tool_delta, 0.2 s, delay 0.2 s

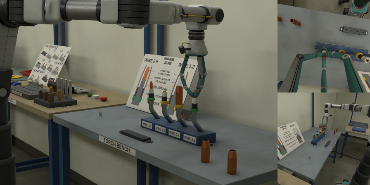R 213 291 1695, 0 100 0, -25 0 97, 5, tips 0 -9 199, 9 4 199, -7 5 199. Base. Camera 482, 0 17 99, 100 -1 0

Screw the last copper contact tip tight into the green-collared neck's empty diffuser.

R500500500500500575496t500499500i501500500m499500500 B500500500
